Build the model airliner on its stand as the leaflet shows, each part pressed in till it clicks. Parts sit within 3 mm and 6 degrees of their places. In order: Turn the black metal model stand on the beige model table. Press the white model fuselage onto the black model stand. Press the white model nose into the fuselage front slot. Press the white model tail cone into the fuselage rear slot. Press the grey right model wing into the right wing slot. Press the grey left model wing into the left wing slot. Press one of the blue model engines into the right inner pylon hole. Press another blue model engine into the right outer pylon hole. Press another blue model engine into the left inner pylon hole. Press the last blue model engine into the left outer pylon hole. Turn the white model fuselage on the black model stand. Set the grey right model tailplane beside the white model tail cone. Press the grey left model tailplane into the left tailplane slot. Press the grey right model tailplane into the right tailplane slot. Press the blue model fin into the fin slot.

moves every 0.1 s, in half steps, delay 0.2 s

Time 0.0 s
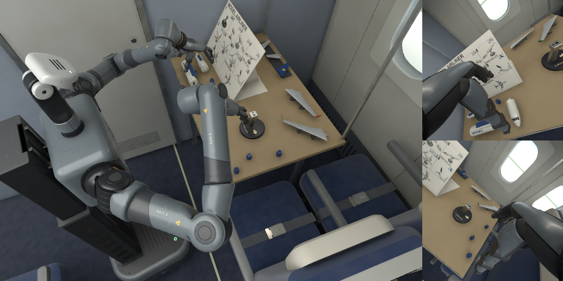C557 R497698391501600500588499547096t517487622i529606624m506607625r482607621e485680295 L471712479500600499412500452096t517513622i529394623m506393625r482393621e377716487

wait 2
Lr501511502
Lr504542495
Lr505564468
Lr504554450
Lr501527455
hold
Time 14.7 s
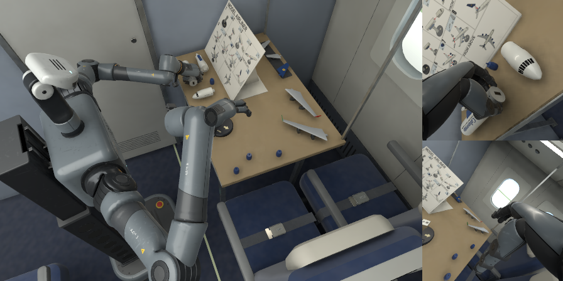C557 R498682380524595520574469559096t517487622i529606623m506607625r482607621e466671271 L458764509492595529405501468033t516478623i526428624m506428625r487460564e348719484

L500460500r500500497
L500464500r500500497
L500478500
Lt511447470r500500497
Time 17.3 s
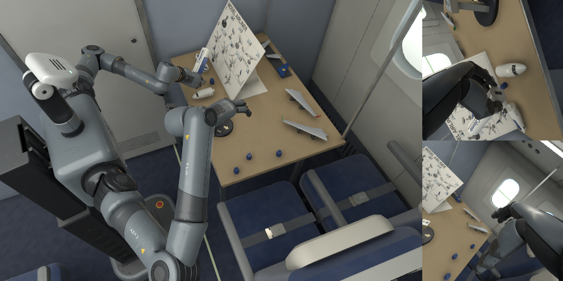C557 R498682380524595520574469559096t517487622i529606623m506607625r482607621e466671271 L463742488509548587419452535032t518477623i526427624m506430624r486458556e359706491

L515476443534540522500
L515476441534540522500
L515478443532540522500
L515480443534540522500
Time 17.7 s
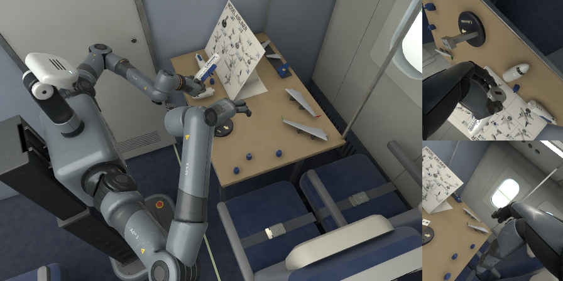C557 R498682380524595520574469559096t517487622i529606623m506607625r482607621e466671271 L466737477527531591438433541032t518477623i526427624m506430624r486458556e367706491

L517482443534542522500
L515484443534540522500
L515486443534540522500
L516488445534540522500
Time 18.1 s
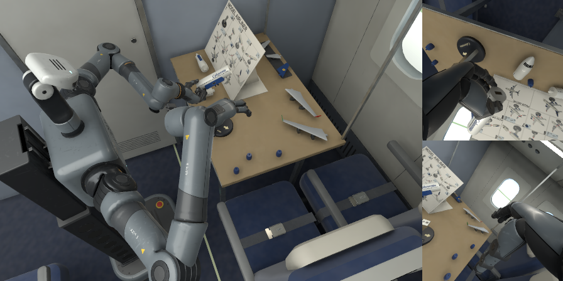C557 R498682380524595520574469559096t517487622i529606623m506607625r482607621e466671271 L471733465550515585464414537032t518477623i526427624m506430624r486458556e376705491

L514494450534540522500
L513500455531540521500
L512506462528536519500
L509512471528532518500
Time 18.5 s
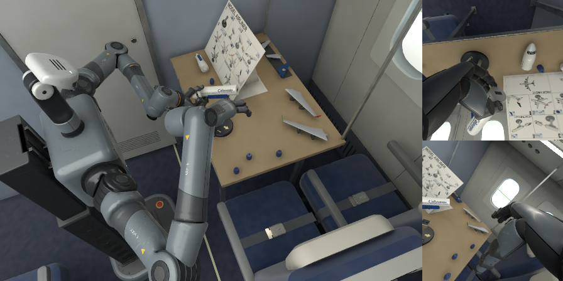C557 R499682380524595520574469559096t517487622i529606623m506607625r482607621e466671271 L475731453572506569488403521032t518477623i526427624m506430624r486458556e384703490

L506514483522526513500
L503514490514518510500
hold
L500502500503504501500
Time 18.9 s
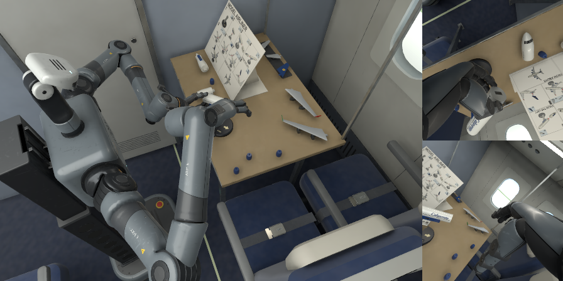C557 R499682380524595520574469559096t517487622i529606623m506607625r482607621e466671271 L477734448584505554502400506032t518477623i526427624m506430624r486458556e386702489

L500500500500502500500
hold
hold
L497506503503500503500
L494512507507500506500
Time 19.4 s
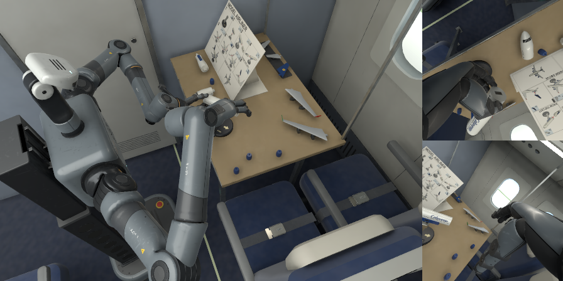C557 R498682380524595520574469559096t517487622i529606623m506607625r482607621e466671271 L477734448585505553503400505032t518477623i526427624m506430624r486458556e386701489

L495508504
L496502501t508446470m500527487
hold
hold
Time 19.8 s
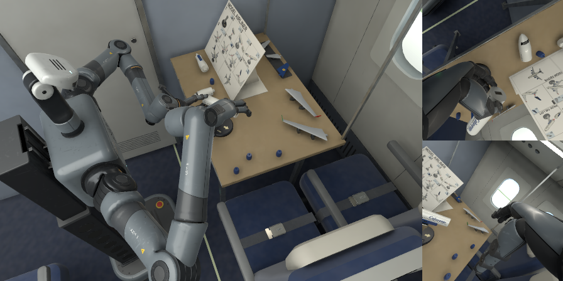C557 R499682380524595520574469559096t517487622i529606623m506607625r482607621e466671271 L476736449585506553505400502032t517477623i526427624m506430624r486458556e386701489

L500508500
L501516502499502498500
L501518502
L500520500
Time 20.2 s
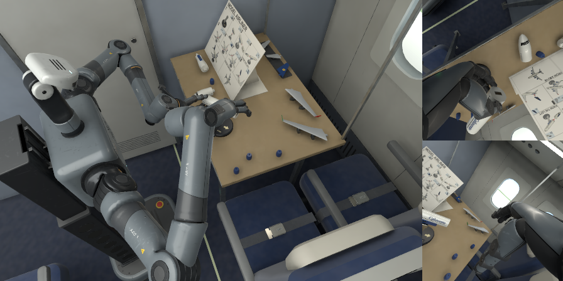C557 R498682380524595520574469559096t517487622i529606623m506607625r482607621e466671271 L476737449585505553505400502032t517477623i526428624m506430624r486458556e385702489

L500518500
hold
hold
Lt503445469m500524488
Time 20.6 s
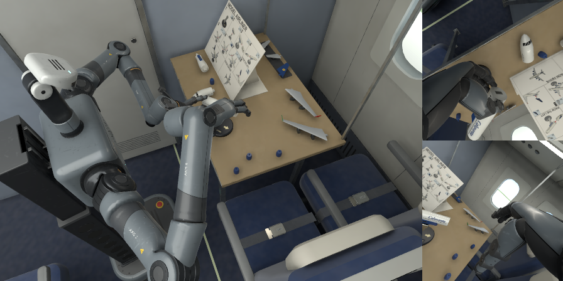C557 R498681380524595520574469559096t517487622i529606623m506607625r482607621e466671271 L476739449585504553503400502032t521478624i526427624m506432624r486458556e385703489

L502506499
L502496499
L502488499
L502490499
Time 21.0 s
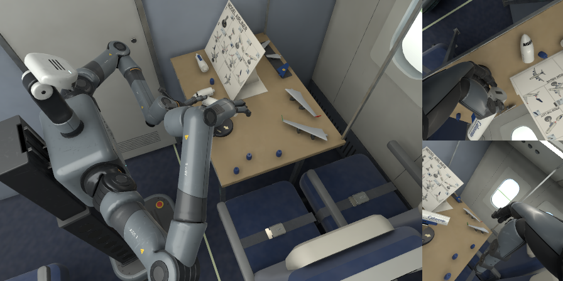C557 R498681380524595520574469559096t517487622i529606623m506607625r482607621e466671271 L476738449585504552503400503032t519478624i526428624m506431624r486458556e385703489

hold
hold
L500500500501500502500
hold
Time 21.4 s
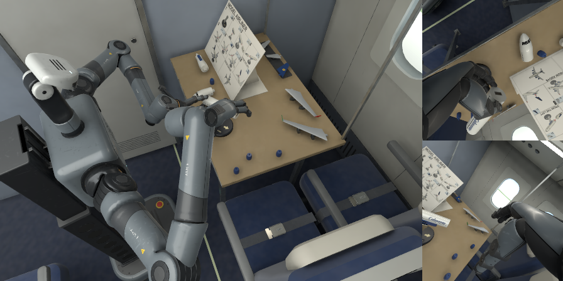C557 R498682380524595520574469559096t517487622i529606623m506607625r482607621e466671271 L476737449585505552504400503032t516477623i526428624m506430624r486458556e385702489

hold
L499500503499500503500
L498498505497498503500
L499496503
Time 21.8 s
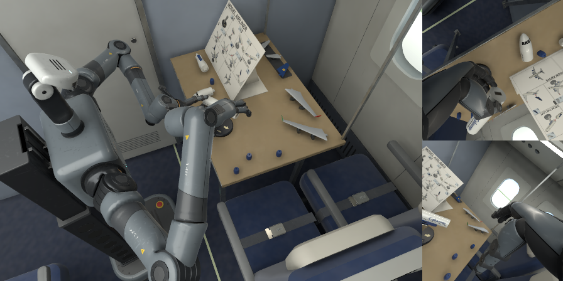C557 R498682380524595520574469559096t517487622i529606623m506607625r482607621e466671271 L476737449585506552505400503032t515477623i526428624m506429624r486458556e385702490

Lt510447470m500528487
L499498503500500500500
L499500503
hold
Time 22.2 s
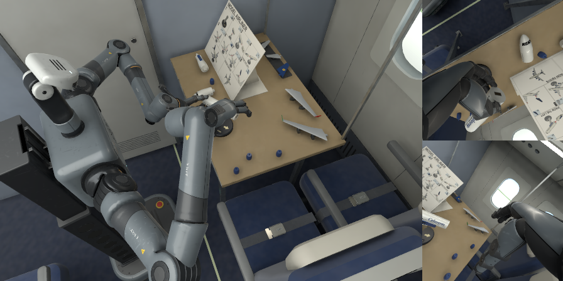C557 R499682380524595520575469559096t517487622i529606623m506607625r482607621e466671271 L476736449585507552506400504032t514477623i526428624m506429624r486458556e385701490

hold
L498504501497498499500
L498508501497496499500
L499512503497496499500t512447470
L499512503497496497500
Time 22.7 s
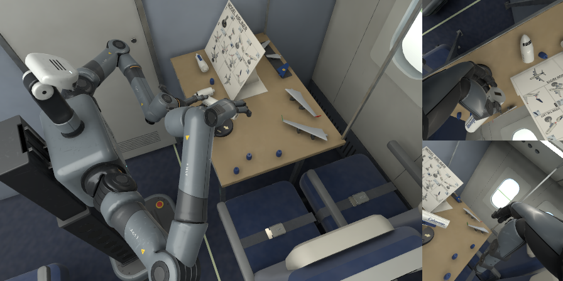C557 R498682380524595520574469559096t517487622i529606623m506607625r482607621e466671271 L476737449584507554505400506032t514477623i526428625m506429624r486458556e385702490

L499512503497496497500
L498510501497498499500
L499506503497498499500
hold
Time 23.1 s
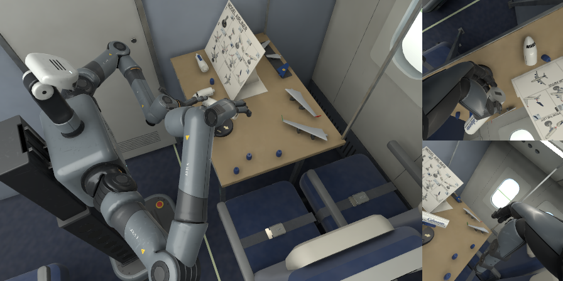C557 R498682380524595520574469559096t517487622i529606623m506607625r482607621e466671271 L476740449583507555503400509032t516477623i526428625m506429624r486458556e384704489

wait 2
Lt505469490i499517495m500515495
Lt501500500i500501500m500501500
Lt500501500i500499500m500499500
Lt500501500i500498500m500498500
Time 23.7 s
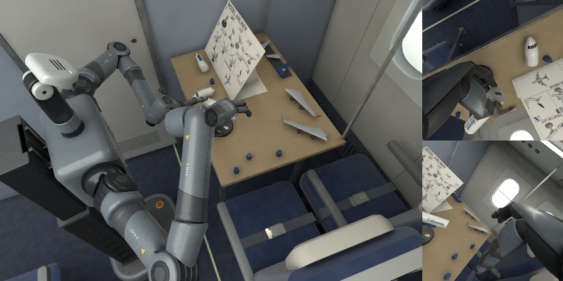C557 R499682380524595520574469559096t517487622i529606623m506607625r482607621e466671271 L476740449583508555503400509034t516479623i526427625m506429624r486458556e384704489

Lt500500499i500498500m500498500
Lt500501500i500498500m500498500
Lt501509500i501492500m500492500r500501504
Lt501513500i501488500m500486500r500501505
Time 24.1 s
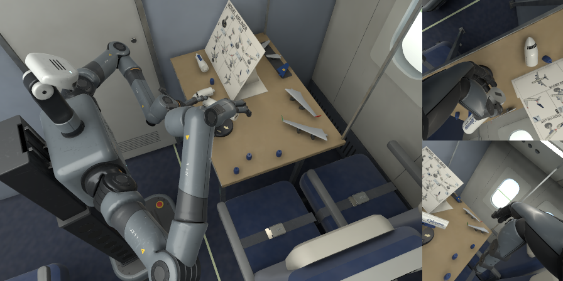C557 R498682380524595520574469559096t517487622i529606623m506607625r482607621e466671271 L475740450583507555503400509038t515481623i526425625m506426624r486458556e384704489

Lt501509500i501492500m500490500r500501505
Lt501503500i500498500m500496500r500501506
Li500502500m500502500r500501505
Lr500501505
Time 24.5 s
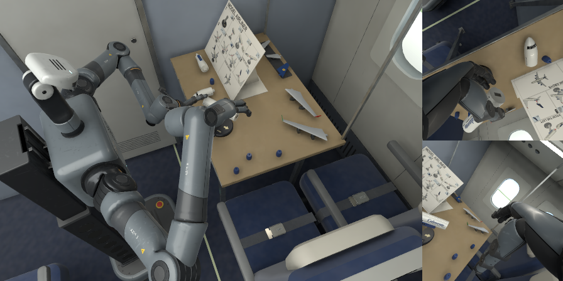C557 R498682380524595520574469559096t517487622i529606623m506607625r482607621e466671271 L475740450583507555503400509060t517491623i527415625m506415624r487459562e384704489

L498500488t500499500
L493500470
L490498455497500503500t500501500i500499500m500499500
L493494447490502508500t500501500
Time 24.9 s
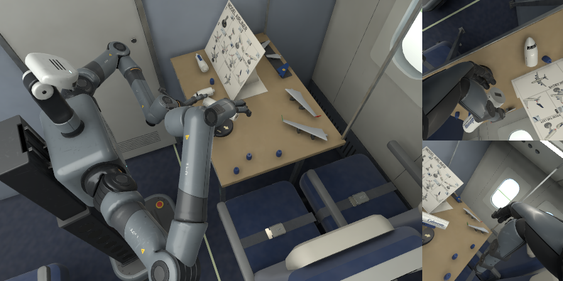C557 R498682380524595520574469559096t517487622i529606623m506607625r482607621e466671271 L475740447583507555503400509057t517490623i527417625m506417624r487460567e386705488

L497490439485502512500
L501488432480500514500
L506482430471500519500
L513474436461502527500
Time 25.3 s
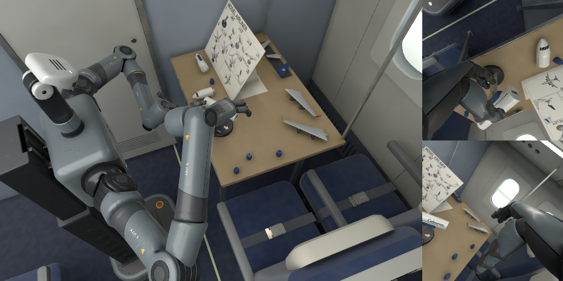C557 R498682380524595520574469559096t517487622i529606623m506607625r482607621e466671271 L474739434582519553510402519058t517491623i527416625m506416624r487460567e395708484

L516468451456502531500
L519464472454502532500
L522464490452502532500
L524466502452502532500
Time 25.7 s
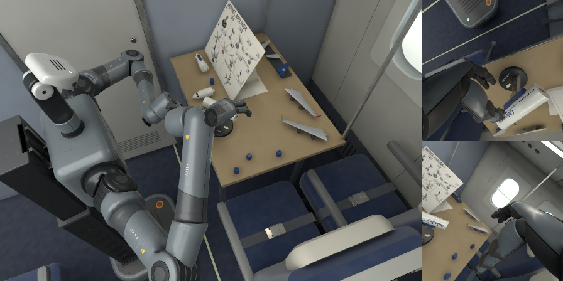C557 R498682380524595520574469559096t517487622i529606623m506607625r482607621e466671271 L477733423575551541530417548058t517491623i527416625m506416624r487460567e401708481

L526468514452502532500
L527472526454502532500
L527478539454502532500
L526482552452502532500
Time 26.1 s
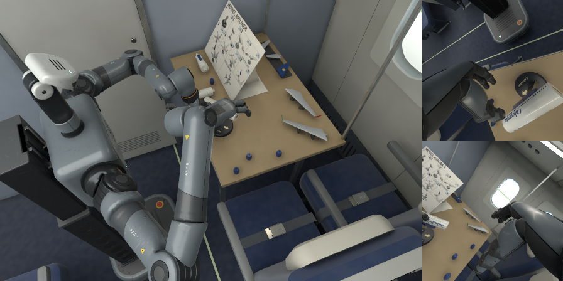C557 R498682380524595520574469559096t517487622i529606623m506607625r482607621e466671271 L481727423563575520545444569058t517491623i527416625m506416624r487460567e402707481

L523490564454502532500
L522502573460502530500
L517510570466502523500
L510514556476502515500
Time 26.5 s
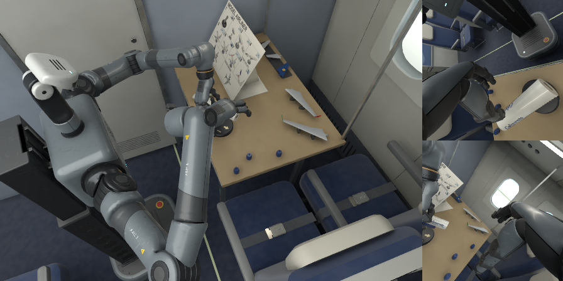C557 R498682380524595520574469559096t517487622i529606623m506607625r482607621e466671271 L486724434544589490555482582058t517491623i527416625m506416624r487460567e404707480

L504512535488500509500
L501504515
hold
L500500500
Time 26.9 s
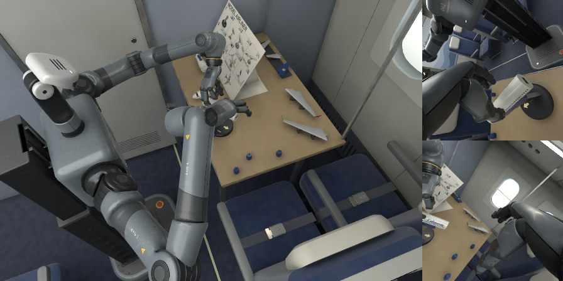C557 R499682380524595520574469559096t517487622i529606623m506607625r482607621e466671271 L488727444535591476557501582058t517491623i527416625m506416624r487460567e405707479

hold
L502510499500500500500
L505524496498502501500
L508534493
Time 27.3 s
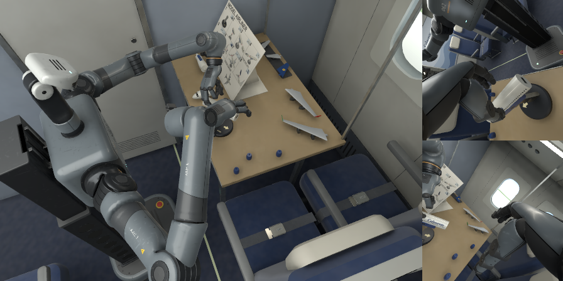C557 R498682380524595520574469559096t517487622i529606623m506607625r482607621e466671271 L488727444535591476557500582058t517491623i527416625m506416624r487460567e405708479

L510534492
L507528495
L503524497
L501518497t500494500i500505500m500505500
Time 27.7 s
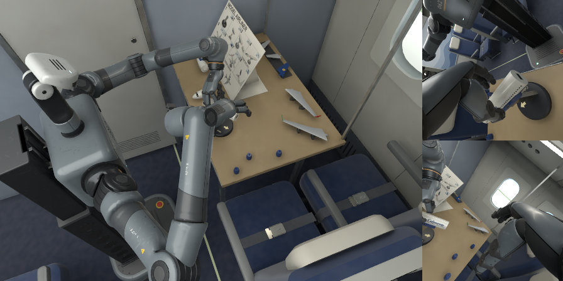C557 R499682380524595520574469559096t517487622i529606623m506607625r482607621e466671271 L490734443534591475557501582058t517491623i527416625m506416624r487460567e406710477

L502510499
L502504499m500505500
Lt500496500i500505500m500505500
Lt500496500i500505500m500505500
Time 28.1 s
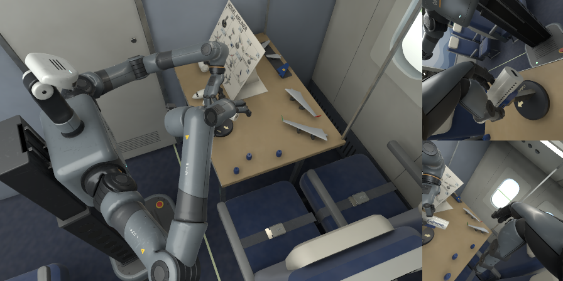C557 R498682380524595520574469559096t517487622i529606623m506607625r482607621e466671271 L490737443534591475557501582050t517486623i527420625m506420624r487460567e406711477

L500500500i500505500m500505500
Lt500496500i500502500m500505500
Lt500496500i500500499m500505500
Lt500496500i500499500m500499500
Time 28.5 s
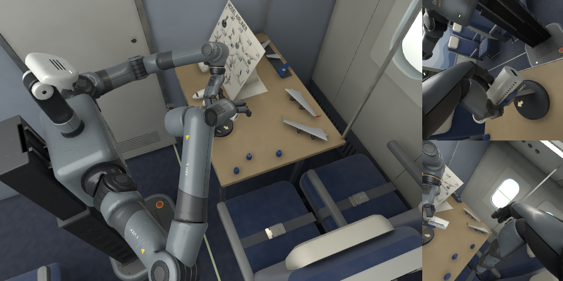C557 R498682380524595520574469559096t517487622i529606623m506607625r482607621e466671271 L490737442534591475557501582041t517482623i526424625m506425625r487460567e406711477

Lt500492499i500506499m500505499
Lt503469491i499517497m500516494r500500498
Lt506452478i498528492m500527489r500500497
Lt507447471i497531489m500529486
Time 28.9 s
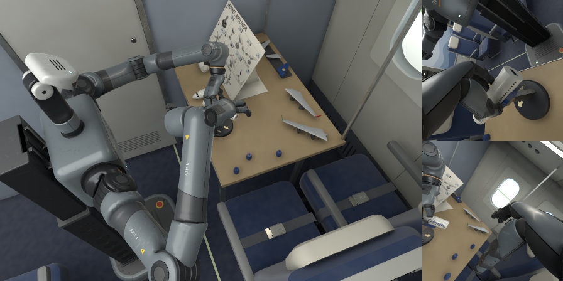C557 R498682380524595520574469559096t517487622i529606623m506607625r482607621e466671271 L490737442534591475557501582036t517479623i526425625m506427625r487460567e406711477

Lt508447471i497532489m500530486r500500497
Lm500531486r500500497
L500504500499500498500
L500512500r500500497
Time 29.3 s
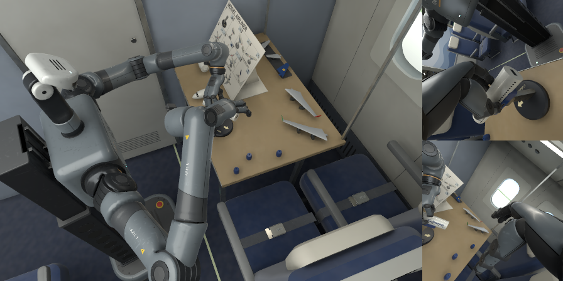C557 R498682380524595520574469559096t517487622i529606623m506607625r482607621e466671271 L490737442534591475557501582034t516477623i526426624m506427624r487460563e406711477

L501518502501498497500
L501522502
L501526502t509448470m500530486r500499497
L503530501
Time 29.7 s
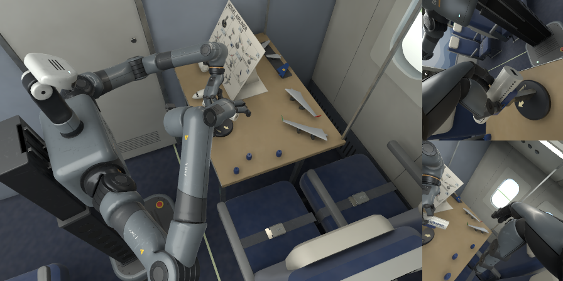C557 R498681380524595520574468559096t517487622i529606623m506607625r482607621e466671271 L490737442536590475556500583033t516477623i526427624m506428624r487460560e405712477

L503532501
L503532501
L503532501t509446470m500528488r500499499
L503532501
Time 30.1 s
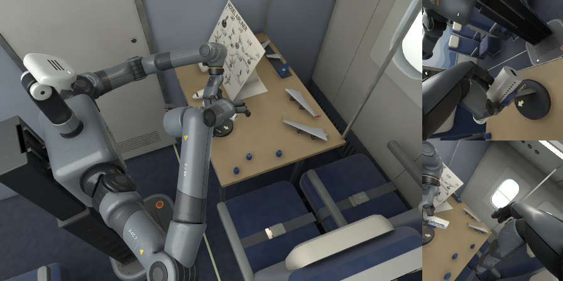C557 R498681380524595520574468559096t517487622i529606623m506607625r482607621e466671271 L490738442537589475556500583033t516478623i526427624m506429623r487459557e405713477

L503526501e500500500
L502518499
L502508499
L501502497
